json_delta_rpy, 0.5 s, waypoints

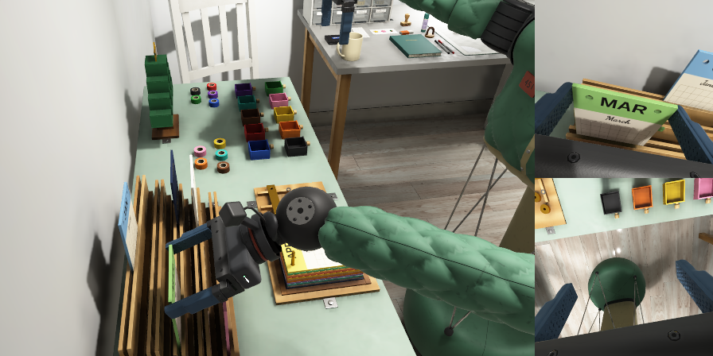R 608 -205 314, 0 0 -100, 0 -100 0, 110. L 1032 320 173, 90 -7 -42, -8 -100 1, 104. Camera 1006 752 684, -19 -76 -62, -97 24 1

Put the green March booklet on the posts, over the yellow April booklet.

{"right": {"position": {"x": -0.5, "y": -0.4, "z": 0.3}, "rotation": {"roll": 0.0, "pitch": -0.1, "yaw": 0.0}}, "left": {"position": {"x": -12.4, "y": -7.9, "z": 153.3}, "rotation": {"roll": 1.0, "pitch": 8.2, "yaw": 0.0}, "grip": 0.91}}
